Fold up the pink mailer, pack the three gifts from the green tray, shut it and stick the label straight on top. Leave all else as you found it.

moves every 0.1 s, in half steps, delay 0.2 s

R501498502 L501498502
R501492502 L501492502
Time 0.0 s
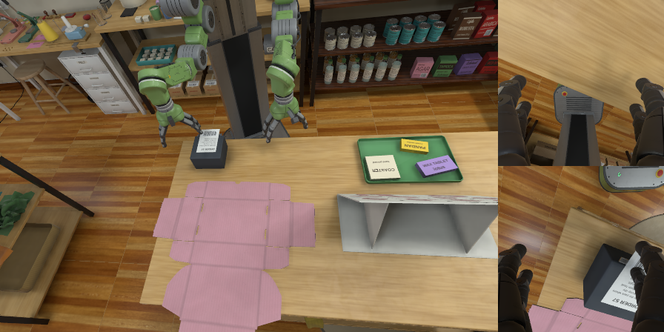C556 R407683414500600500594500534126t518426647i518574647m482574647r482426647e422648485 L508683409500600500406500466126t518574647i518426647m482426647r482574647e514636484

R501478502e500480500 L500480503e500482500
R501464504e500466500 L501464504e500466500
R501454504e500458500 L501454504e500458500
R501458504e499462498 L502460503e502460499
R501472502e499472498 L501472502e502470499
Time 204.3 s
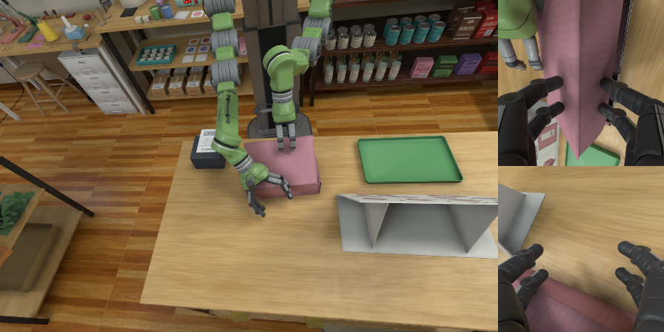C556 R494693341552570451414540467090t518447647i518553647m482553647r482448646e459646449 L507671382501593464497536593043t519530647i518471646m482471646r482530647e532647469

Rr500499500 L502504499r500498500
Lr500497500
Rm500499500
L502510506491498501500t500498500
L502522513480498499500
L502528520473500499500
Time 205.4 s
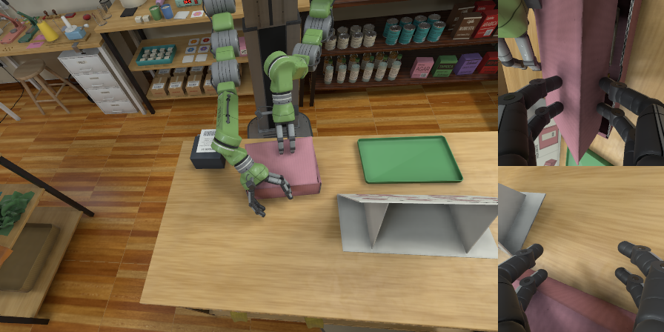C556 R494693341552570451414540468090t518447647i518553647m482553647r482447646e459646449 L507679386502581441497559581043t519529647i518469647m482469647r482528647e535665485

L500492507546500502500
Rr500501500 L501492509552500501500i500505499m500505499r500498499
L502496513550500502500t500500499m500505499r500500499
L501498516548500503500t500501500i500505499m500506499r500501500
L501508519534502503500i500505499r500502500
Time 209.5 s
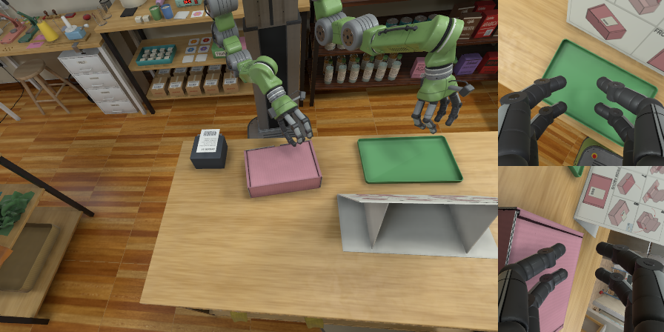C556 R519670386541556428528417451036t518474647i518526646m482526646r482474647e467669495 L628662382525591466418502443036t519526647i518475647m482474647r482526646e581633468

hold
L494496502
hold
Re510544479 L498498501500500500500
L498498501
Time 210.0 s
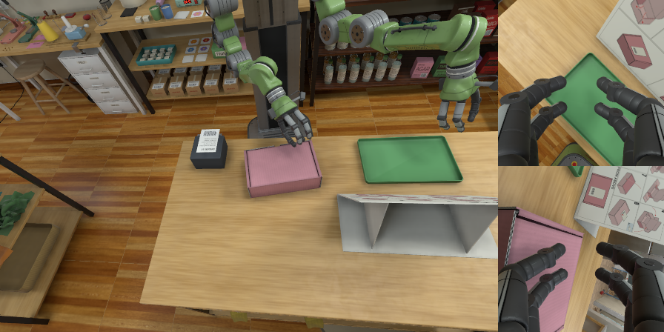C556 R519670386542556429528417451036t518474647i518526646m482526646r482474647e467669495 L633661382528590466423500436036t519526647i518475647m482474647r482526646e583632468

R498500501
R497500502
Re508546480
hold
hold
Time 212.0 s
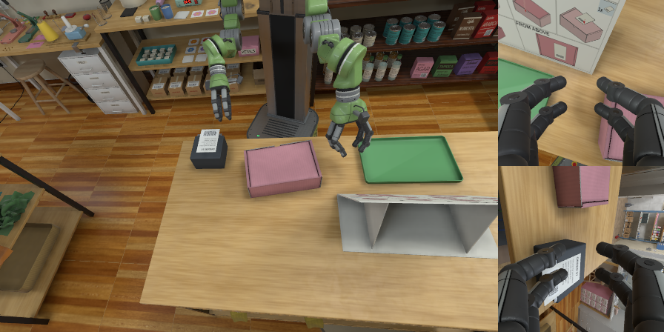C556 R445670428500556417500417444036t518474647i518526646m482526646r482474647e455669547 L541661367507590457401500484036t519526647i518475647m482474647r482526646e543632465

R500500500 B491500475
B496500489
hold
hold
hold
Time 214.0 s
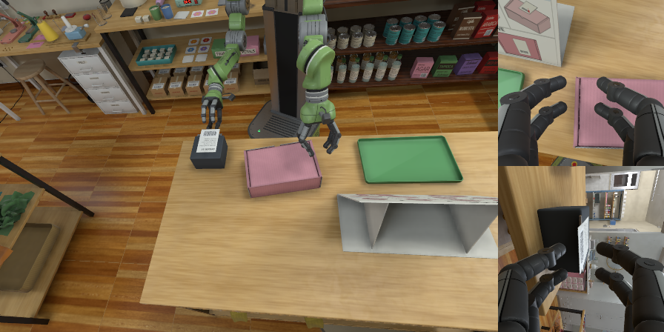C556 R434688427491515402499401485036t518474647i518526646m482526646r482474647e457685564 L531661368504590457401500490036t519526647i518475647m482474647r482526646e537632467

R499498481t500505500i500496500m500495500r500505500
R499498496t500505500i500496500r500505500
Rt500505500i500496500m500495500r500505500
Rt500505500i500496500m500495500r500505500
Rt500505500i500496500m500495500r500505500
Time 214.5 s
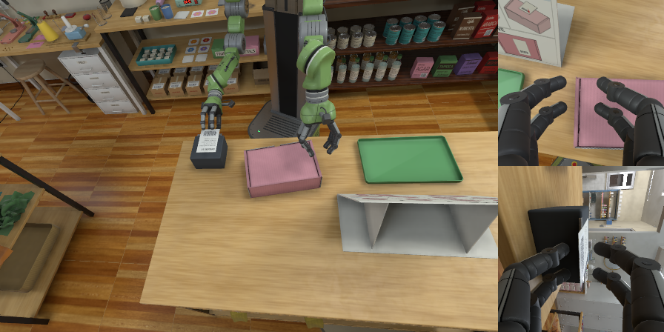C556 R434689422491514401499401486027t518480647i518522646m482521646r482479647e456684560 L531661368504590457401500490036t519526647i518475647m482474647r482526646e537632467

Rt500505500i500496500m500495500r500505500
Rt500505500i500496500m500495500r500505500
Rt500505500i500496500m500495500r500505500
Rt500505500i500496500m500495500r500505500
Rt500505500i500496500m500495500r500505500
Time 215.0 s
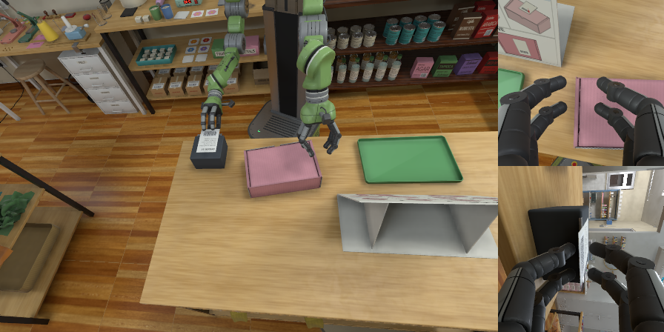C556 R434689422491514401499401486012t518489647i518516646m482514647r482487647e456684560 L531661368504590457401500490036t519526647i518475647m482474647r482526646e537632467

Rt500505500i500496500m500495500r500505500
Rt500505500i500496500m500495500r500505500
Ri500496500m500495500r500506500
R500496503i500496500m500495500
R500488503t500500499i500496500m500500499
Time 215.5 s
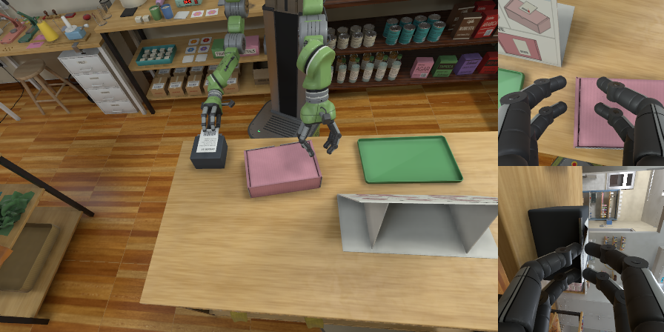C556 R434689422491514401499401486000t518495647i518511646m482508647r482494647e456684560 L531661368504590457401500490036t519526647i518475647m482474647r482526646e537632467

R498478501i500495500m500500499r500501499
R500472503t500501499i500495500
R501468504t500504499i500498499m500495498r500505498
R500462507t500507497i500495497m500490496r500509496
R500456507m500491497r500508497
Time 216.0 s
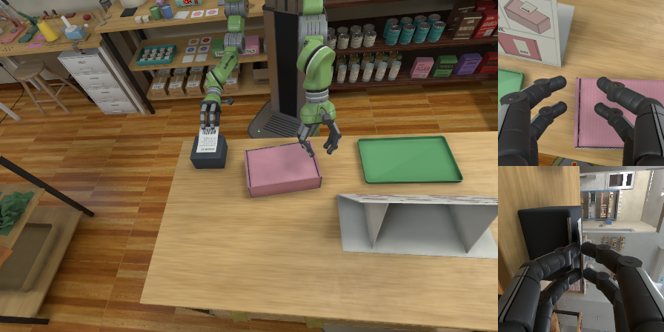C556 R434683422491514401499401486000t518493647i518507647m482509647r482494647e456683559 L531661368504590457401500490036t519526647i518475647m482474647r482526646e537632467

R499452506i500494497r500508497
R499458506t500504498
R501474504i500493497
hold
R500496503
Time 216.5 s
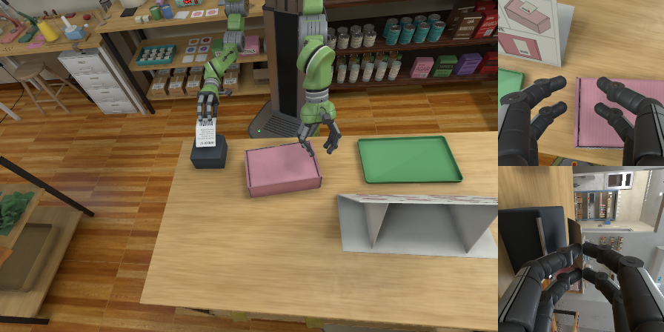C556 R434673423491514401499401486000t518495646i518508646m482508647r482495647e456681559 L531661368504590457401500490036t519526647i518475647m482474647r482526646e537632467

hold
R503496498 L497498502
R530492469503496500500 L486498500
R560484439504490499500 L472498495
R573480423507488500500 L467500491
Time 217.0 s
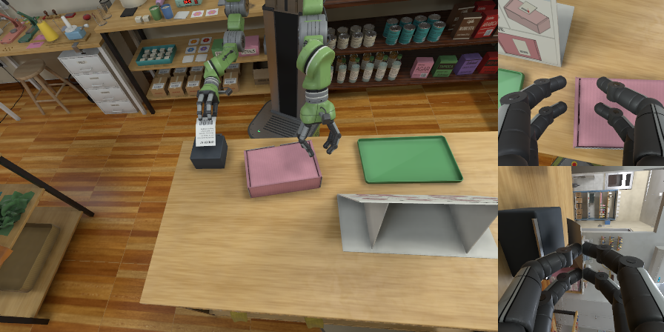C556 R437673421492515401499401485000t518495646i518508646m482508647r482495647e456680556 L529661368504590457401500490036t519526647i518475647m482474647r482526646e537632467

R573482420507488500500 L465502492
R574480421507486500500 L467500494
R574478424507486500500 L467496494
R575478426507488500500 L467496494500502500500
R577484432507488500500 L467498494
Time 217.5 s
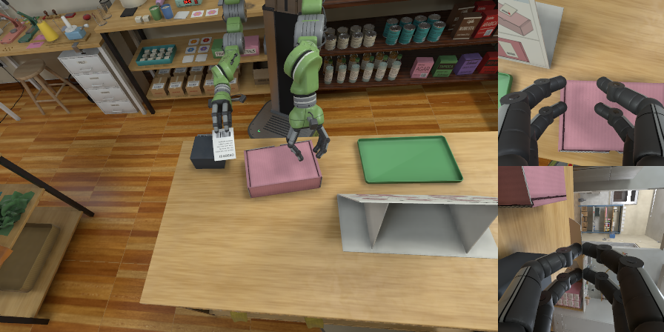C556 R456668399503521402501402479000t518495646i518508646m482508647r482495647e459670536 L521662365504590457401500490036t519526647i518475647m482474647r482526646e532629464

R582494457 L467500494
R588502483e518484480 L467498494e481500487
R593508496 L465498495
R594506498 L465496495
R594510498 L467498494
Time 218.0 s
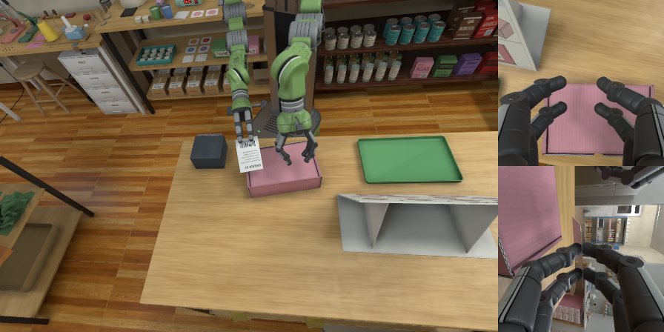C556 R481668388508524403502403476000t518495646i518508646m482508647r482495647e467663526 L511662362504590457400500491036t519526647i518475647m482474647r482526646e528628461

R585510497 L469500495498502501500
R555506498 L479500498
hold
hold
hold
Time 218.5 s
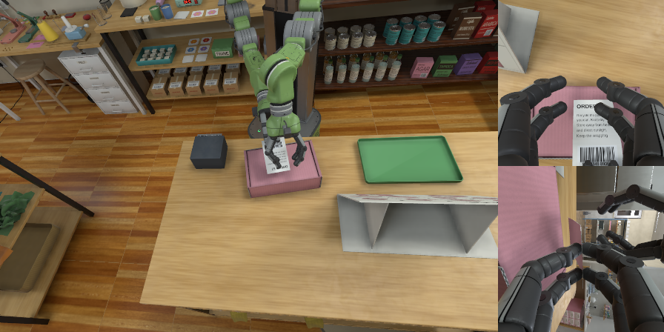C556 R496670387508524403502403476000t518495646i518508646m482508647r482495647e475661523 L506662360503590457400500491036t519526647i518475647m482474647r482526646e524625460

L501496504
hold
L501496504
R498496504
hold
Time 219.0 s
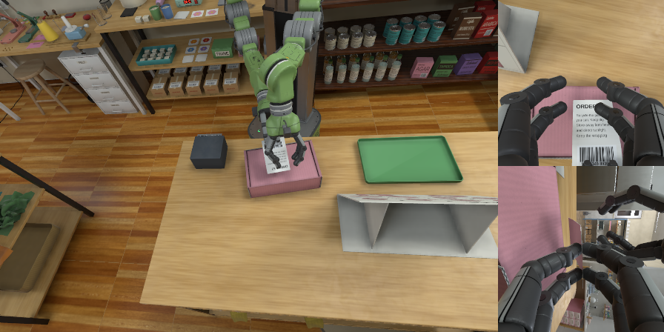C556 R496670387508524403502403476000t518495646i518508646m482508647r482495647e475661523 L506662361503590456400500491036t519526647i518475647m482474647r482526646e525625460

hold
R500498503
hold
R500508500503500500500 L495508503
R499524498508500501500 L486526507
R498534497511500502500 L477540509
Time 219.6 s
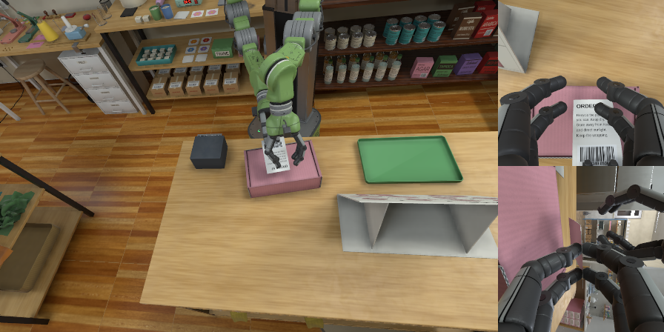C556 R496670387508525403502403475000t518495646i518508646m482508647r482495647e475661523 L505662361503590456400499491036t519526647i518475647m482474647r482526646e524626460

R497534500510500500500 L475544510
R499530506t500503499e500494493 L475544510e487532502
R500524510e498508501 L475546510e493520500
R500518510 L480542509
L490542507499500498500
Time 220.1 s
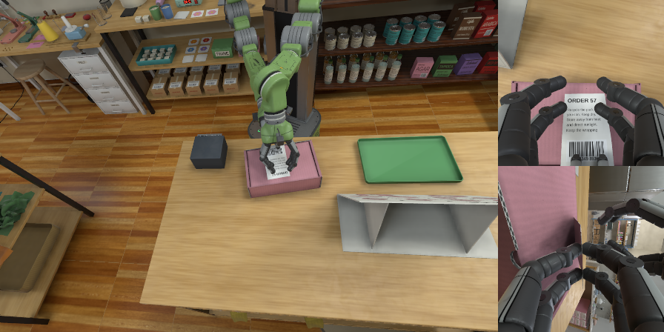C556 R495678386508531405503405469000t518495646i518508646m482508647r482495647e475660522 L500673362503590457400500491036t519526647i518475647m482474647r482526646e522632462

L498540504
L501542504
L502532503
Rt500506497i500494497 L501520504m500499500
Rr500509496 L501510504r500500501
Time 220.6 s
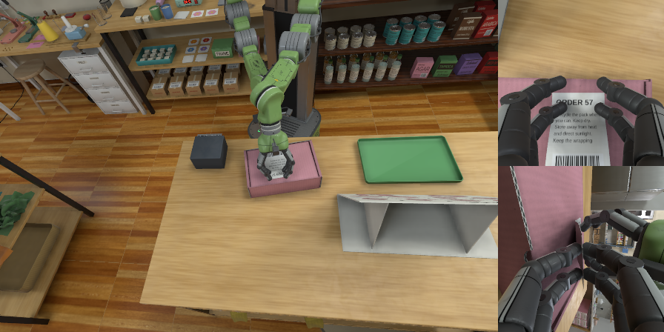C556 R495681387508531405503405469000t518493647i518508646m482508647r482495647e475661522 L498683362504590456400500491036t519526647i518475647m482475646r482526646e521637463

L500490503m500499501
R500496500 L500478517m500499501
L498472546
R500496503 L496486554
L497508534
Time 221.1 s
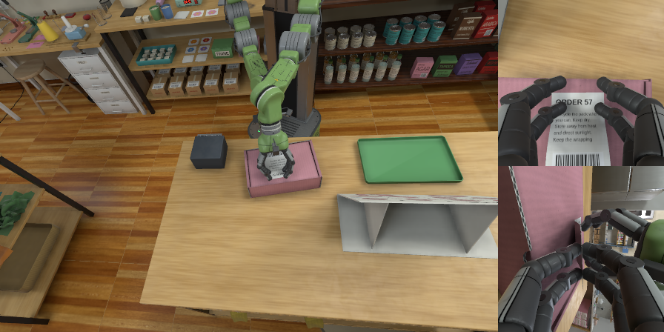C556 R495681386508531405503405469000t518495646i518508646m482508647r482495647e475661522 L498681366504590456400500491036t519526647i518475647m482474647r482526647e521638466

R498498501 L498524514
L499532506
R499498498t500502499i500496499m500495498r500504498 L500530503m500501500
R499490498t500501500i500499500m500499500r500501500 L501526504
R500486500t500499500i500500499m500500499r500500499
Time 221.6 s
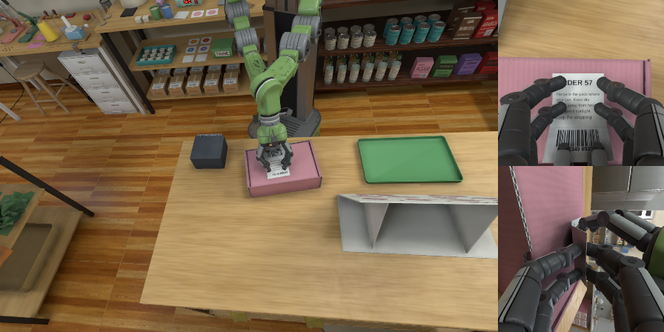C556 R495681386508532405503405469000t518494647i518509646m482509648r482494647e475661521 L497683370504589455400500491036t519526647i518475647m482474646r482525646e522641469

R498488501i500501499m500501499r500500499
R500488503t500500499i500502499m500501499r500501499
R498488504t500501498m500503499r500501498 Lr500501501
R499488506t500495498i500508501m500508500r500494498
R499488506t500490498i500512501m500511500r500490497 Lm500500501
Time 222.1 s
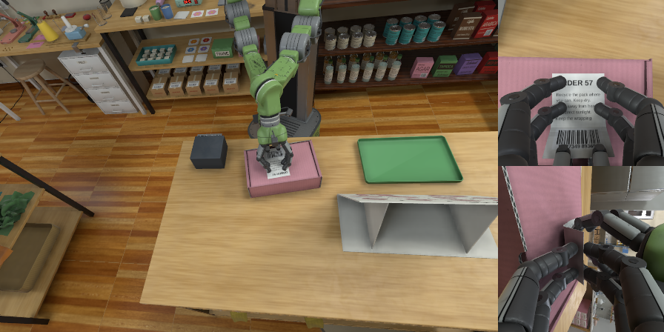C556 R495679386508531405503405469008t518487648i518511646m482511647r482487649e475660521 L497683370504589456400500491036t519526647i518475647m482474646r482526646e522641469

R499490506500494500500t500491497i500510500r500491496
R496494508500482500500i500505500m500505500r500496496 Lm500500502
R494496509500476500500i500501500
R494496509499474498500t500506498i500496499m500497499r500506498
R492496510500474500500t501511498i500492498m500495499r500510498 L500518503
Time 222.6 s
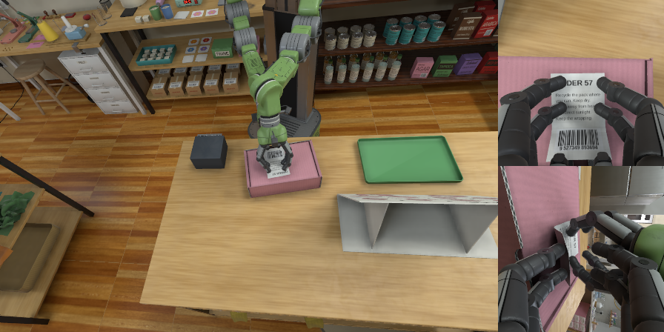C556 R495678386516531406505405469035t518471647i518521646m482519647r482472647e472660522 L497683370504590456400500491036t519526647i518475647m482474646r482526646e522641469

R491496511500474500500r500509499 Lr500501502
R494494516500480500500m500495499r500509499
R496494522t500504500m500496499r500510498e490504502 Le500524497
R500496524500496500500t500502500i500498500m500496499
R499494527i500499500m500498499r500512496 Lm500499501r500503501
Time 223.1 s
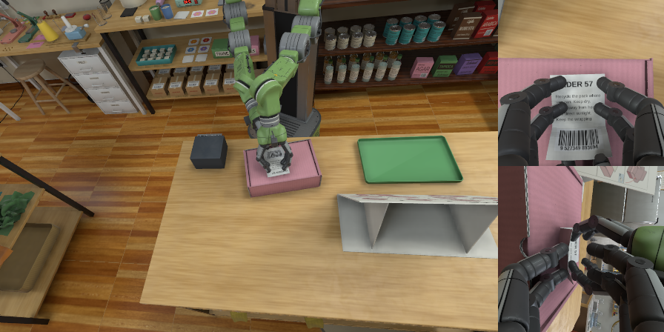C556 R494678389533531411511405471018t519480645i518514645m482513645r482472648e467661522 L497683371504590456400500491036t519526647i518475647m482474647r482525647e522642469

R498496528i500500501m500500501r500511497
R495496528i500501501m500501501 Lr500504501
R496496522i500502501m500502501r500509497 Lm500496502
Rt500498501i500507501m500509501r500508497 Lm500496502
Ri500507501 Lm500495502r500504502
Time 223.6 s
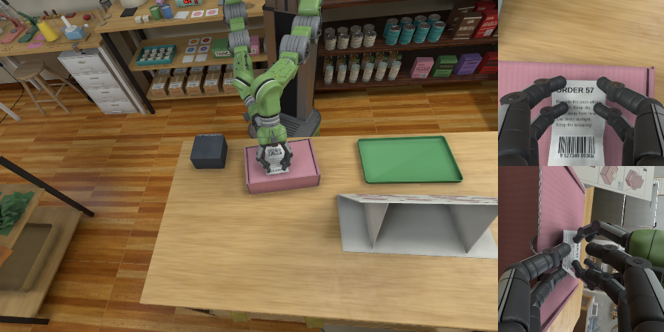C556 R494678394534530411511405472017t519481646i518514646m482513646r482471650e466664527 L497683371504590456400500491036t519526647i518475647m482476646r482525646e522643469

R497496509r500510496
Lm500494502
Rr500501500 L502520499r500505502
L502524499m500493502
L502528499r500506502
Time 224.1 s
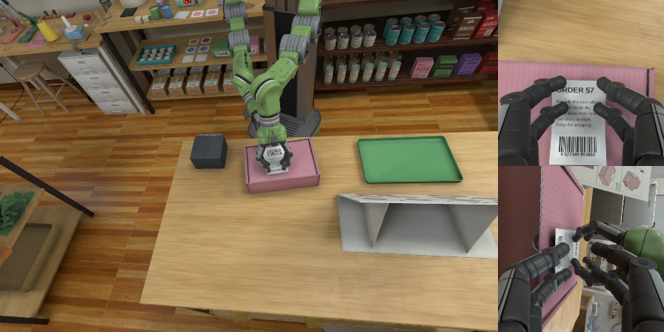C556 R494677396534530411511405472025t519479647i518520646m482521647r482481646e466665528 L497683371504590456400500491036t519526647i518475647m482476646r482525646e522643469

Rr500499500 L502532499m500493502
R500502503 L502534499
R499504508 Lm500492502r500507502
R496504512
R495502513 Lr500508502
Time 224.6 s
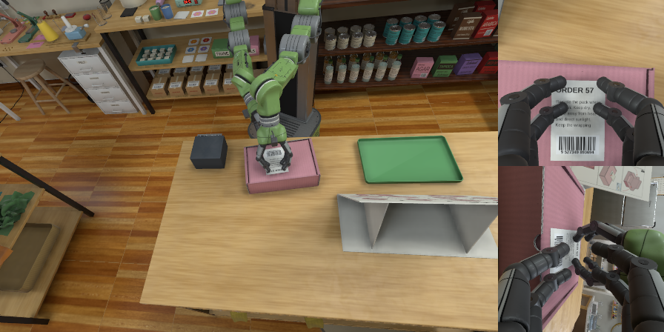C556 R494677396534531411511405471026t519479647i518521646m482521647r482479647e466665528 L497683371503589455400499491036t519526647i518475647m482475646r482524646e522643468

R496500515 Lm500492503
R499500516 Lr500509503
R500502510 Lm500491503
R500502503 Lr500510503
hold
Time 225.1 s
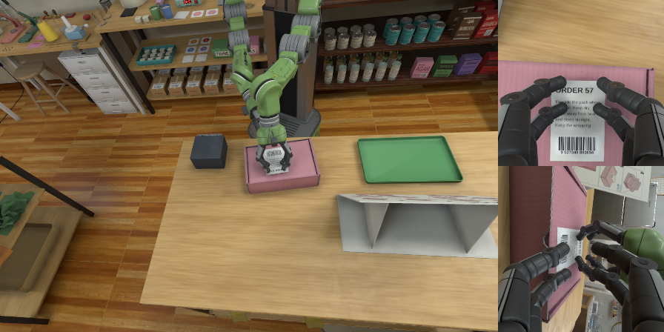C556 R493677401534531411511405471026t519479647i518521646m482521647r482479647e466668532 L497684371504590456400499491036t519526647i518475647m482475646r482524646e522643468

Lm500491504
Lm500490504r500511503
hold
Lr500511503
R502504496 Lm500489504r500512503
R503506493
Lm500488504
Lr500512503
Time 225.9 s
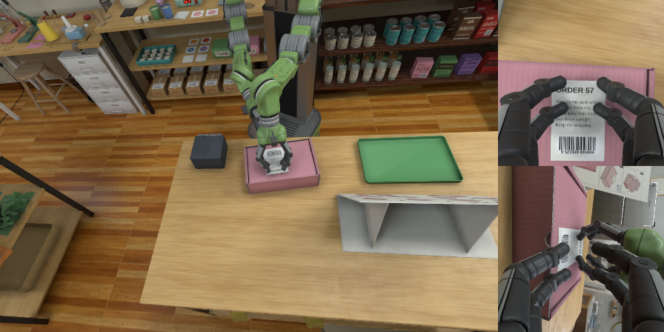C556 R493678401534531411511405471026t519479647i518521646m482521647r482479647e466667532 L497683371504590456400500491036t519526647i518475647m482476646r482525646e521643468

Lm500487504r500513503
hold
R487500509 L503522500m500486503
R463494531 L502496503502504499500
R435490543 L501482512500506500500m500485503r500513503
R407486538 L500484524
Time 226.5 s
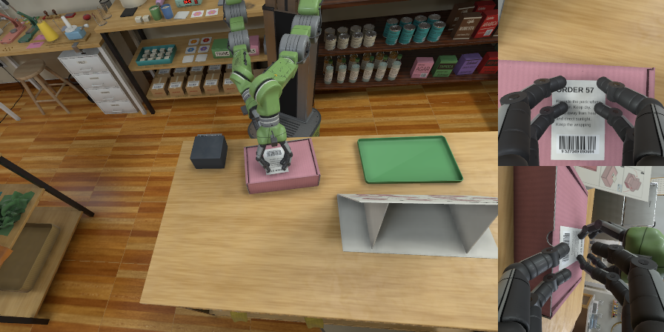C556 R490678403534531411511405471026t519479647i518521646m482521647r482479647e464669535 L497683371504590457400500492036t519526647i518475647m482470648r482530648e522643468

R393480528502502499500 L496488537m500506499r500495499
R392476517506506501500 L497494541m500511497r500490497
R401474501511512502500 L498502536m500511497r500490497
R409474485518518505500 L499516520r500494498
R412472476521522505500 L500522507
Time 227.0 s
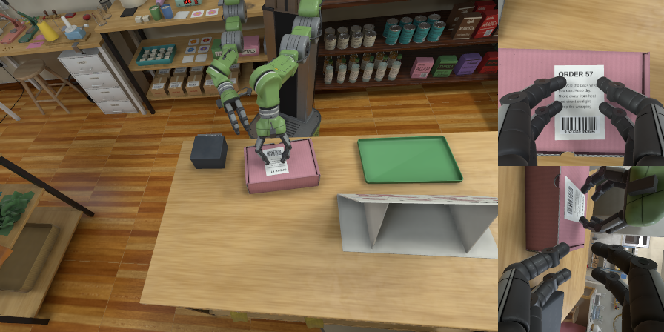C556 R461672408528537411510407465026t519479647i518521646m482521647r482479647e455669538 L497682379503590456400500494036t519526647i518475647m482472647r482528647e523647475

R416470473523524506500 L500520503
R417470475523526506500 L500508503
R418468477523526506500 L500490503
R431476482518520505500 L500480514r500499501
R464486494509510503500 L496482537
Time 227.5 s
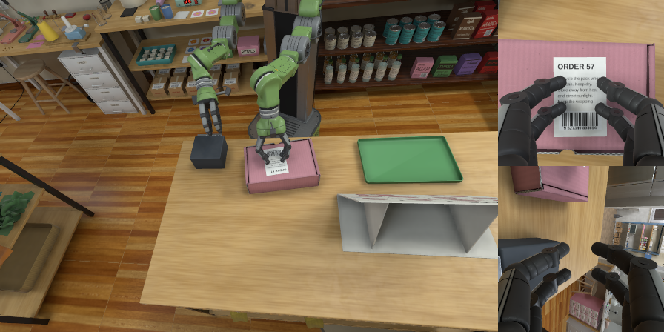C556 R440666401510554416505416446026t519479647i518521646m482521647r482479647e450654527 L497683379503590456400500494036t519526647i518475647m482473646r482527646e523648476

R492494503 L497502548
R502494506 L500522534
L500528514
L500518503
hold
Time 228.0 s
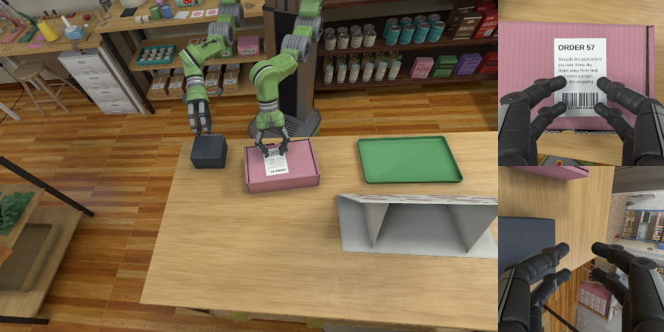C556 R436664401505557418504418443026t519479647i518521646m482521647r482479647e449650524 L496684386502589455400499493036t519526647i518475647m482473646r482526647e524651482

Lr500501500
Lr500501500
Lm500501501
hold
Lm500501501
Lm500501501
R500498503
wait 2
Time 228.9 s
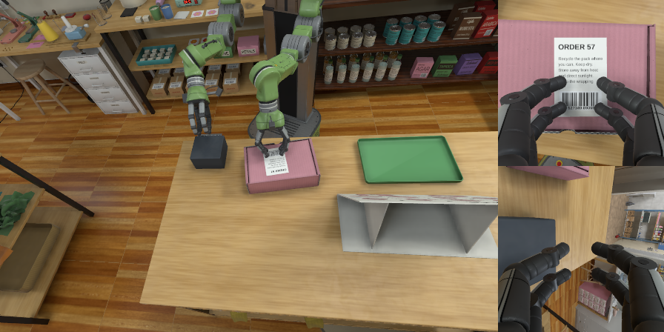C556 R436664400505557418504418443026t519479647i518521646m482521647r482479647e449650524 L496684386503590456400500493036t519526647i518475647m482474646r482526646e524651482

hold
L501490502
L505464504t500503500i500497500m500498501r500504501
L535442508t500509500i500491500m500491501r500509501
Re499496498 L567436519t500511500i500488500m500488500r500511500e528490505
L590438525e537494508
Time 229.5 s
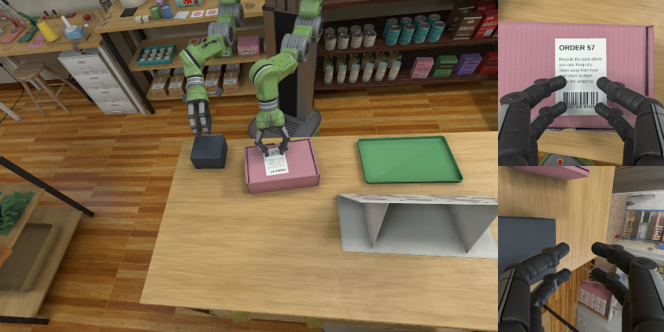C556 R435665400505557418504418443026t519479647i518521646m482521647r482479647e449650524 L497679386503590456400500494038t519528647i518473647m482473647r482528647e525648482

L598438525e540488509
Re498512497 L599440524t500502500e540482509
L591446522502500499500e535484505
L556466514e520488498
L519486506e505494497
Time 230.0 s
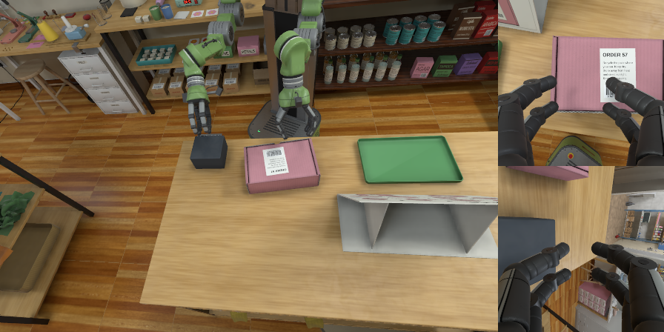C556 R436664400505557418504418443026t519479647i518521646m482521647r482479647e449651524 L523662392502590456400500494059t519538647i518463647m482462647r482538647e536646485

Le498496497
Re500506497
hold
hold
hold
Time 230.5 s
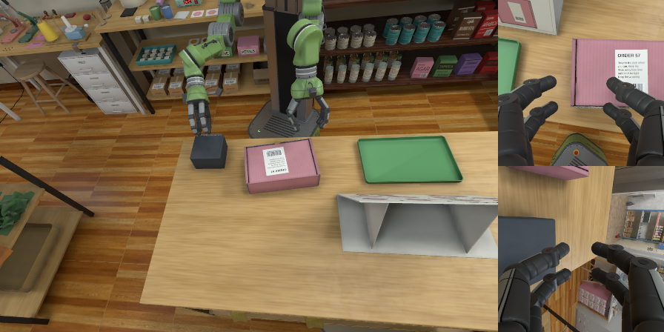C556 R435665400505558418504418443026t519479647i518521646m482521647r482479647e448651524 L526661393503590456400500494060t519538647i518462647m482462647r482538647e537646485

hold
hold
hold
hold
hold
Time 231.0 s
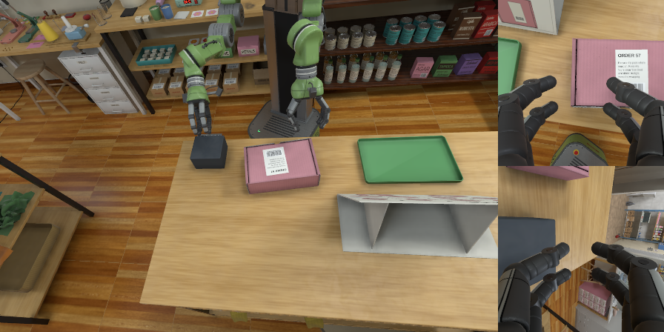C556 R436664400505557418504418443026t519479647i518521646m482521647r482479647e449651524 L526661393503590456400500494060t519538647i518462647m482462647r482538647e537645485

hold
hold
hold
hold
hold
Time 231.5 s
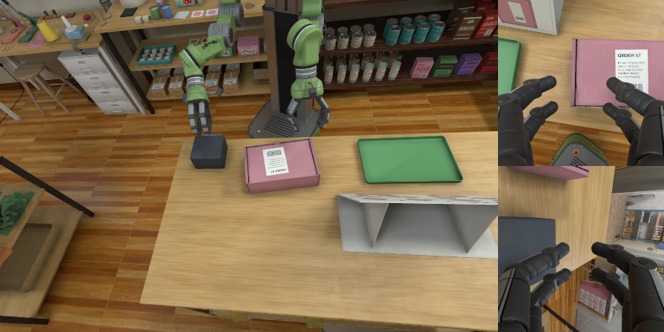C556 R436664400505557418504418443026t519479647i518521646m482521647r482479647e449651524 L526661393503590456400500494060t519538647i518462647m482462647r482538647e537645485

done
